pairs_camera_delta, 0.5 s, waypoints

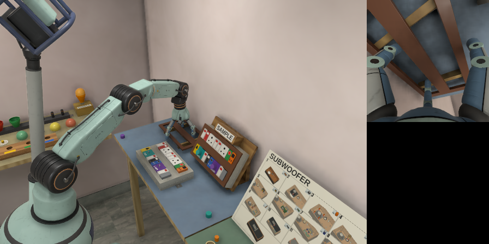R -7 53 1684, 6 85 53, -85 -23 47, 129, tips 0 -66 147, 76 44 144, -56 33 147. Base. Camera 1735, -2 -86 -51

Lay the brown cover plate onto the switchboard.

position x=+1 y=+0 z=-1 rotation rx=-0.4 ry=+0.0 rz=+0.1 grip=-7 thumb thumb_x=+0 thumb_y=+0 thumb_z=+0 index index_x=-9 index_y=-5 index_z=+3 middle middle_x=+1 middle_y=+0 middle_z=+0 | base forward=-1 left=+0 turn_left=+0.0
